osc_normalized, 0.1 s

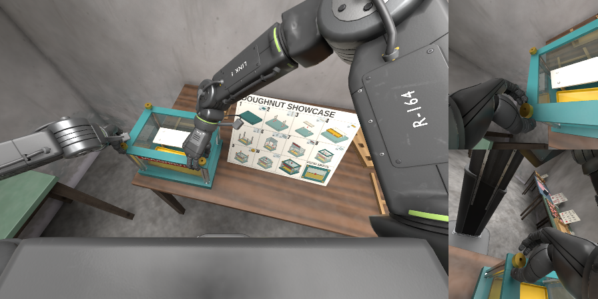R 361 70 211, 0 0 -100, -82 57 0, 34, tips 12 16 105, 20 63 105, 5 62 105, -8 34 56, -18 33 49. L 416 332 211, 0 0 -100, -92 -38 0, 34, tips 13 -16 104, 20 -62 105, 6 -63 105, -8 -34 55, -18 -33 49. Base. Head 0 58. Camera 121 2 668, 52 0 -85, 0 -100 0

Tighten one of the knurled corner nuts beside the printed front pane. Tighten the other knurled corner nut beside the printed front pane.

[0.003, 0.005, -0.001, -0.002, 0.000, -0.026, 0.38, 0.000, 0.000, 0.000, 0.000, 0.000, 0.000, 0.000, 0.000, 0.000, 0.000, 0.000, 0.000, 0.000, 0.000, 0.000, 0.004, 0.005, -0.005, -0.004, 0.013, -0.027, 0.38, 0.000, 0.000, 0.000, 0.000, 0.000, 0.000, 0.000, 0.000, 0.000, 0.000, 0.000, 0.000, 0.000, 0.000, 0.000, 0.000, 0.000, 0.000, 0.000, 0.000]
